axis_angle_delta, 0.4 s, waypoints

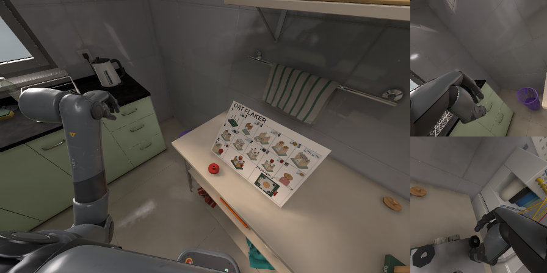R 158 -679 162, 0 -1 -100, 17 -99 1, 24, tips 16 18 124, 26 74 125, 6 44 73, -13 41 64. L 500 420 317, 32 10 -94, -91 -24 -34, 14, tips 16 -31 123, 25 -62 124, 6 -62 124, -13 -40 66. Base. Camera 129 12 648, 68 11 -73, 16 -99 0

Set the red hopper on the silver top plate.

right position: 0.2 0.0 3.6; rotation: -0.91 -0.22 0.34 0.2; gripper: 2.4; thumb: 0.0 0.0 0.0; index: 0.0 0.0 0.0; middle: 0.0 0.0 0.1; ring: 0.0 0.0 0.1
left position: 0.0 0.0 0.0; gripper: 1.4; thumb: 0.0 0.1 0.0; index: 0.0 0.0 0.0; middle: 0.0 0.0 0.0; ring: 0.0 0.0 0.0
base: 0.0 0.0 0.0
